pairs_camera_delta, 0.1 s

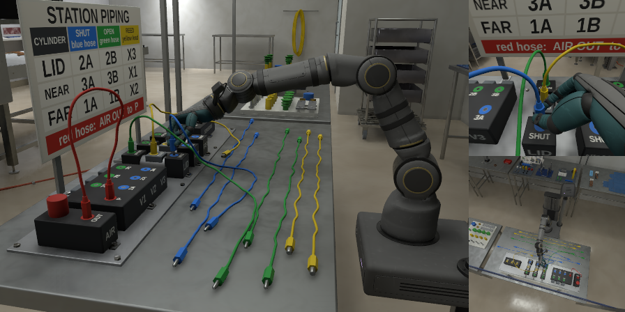R -143 -32 980, -35 85 -38, -88 -15 46, 2, tips 15 29 104, 14 50 105, 5 38 52. Base. Camera 357, 0 -95 -31

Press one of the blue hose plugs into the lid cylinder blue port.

position x=+1 y=+2 z=+0 rotation rx=+0.6 ry=-0.5 rz=+1.5 grip=-2 thumb thumb_x=+0 thumb_y=+19 thumb_z=-8 index index_x=+3 index_y=-17 index_z=-7 middle middle_x=+0 middle_y=+0 middle_z=+0 | base forward=+0 left=+0 turn_left=+0.0
